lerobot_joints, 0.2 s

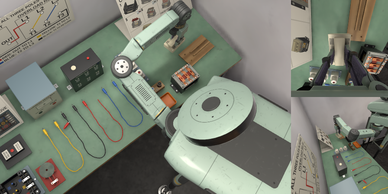R joints 7 104 79 99 74 98 -9, 485 -423 149, 1 -1 -100, -99 17 -1, 27. Torso joints 618. Base. Camera 180 390 1623, 17 -30 -94, -84 -54 2
{"j1.pos": 6.8, "j2.pos": 104.1, "j3.pos": 78.5, "j4.pos": 99.4, "j5.pos": 74.4, "j6.pos": 98.4, "j7.pos": -9.3, "grip.pos": 23, "t1.pos": 617.5, "forward.pos": 0.0, "left.pos": 0.0, "turn_left.pos": 0.0}

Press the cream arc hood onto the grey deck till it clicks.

{"j1.pos": 3.3, "j2.pos": 105.2, "j3.pos": 74.7, "j4.pos": 110.1, "j5.pos": 70.2, "j6.pos": 98.7, "j7.pos": -13.9, "grip.pos": 14, "t1.pos": 617.7, "forward.pos": 0.0, "left.pos": 0.0, "turn_left.pos": 0.0}
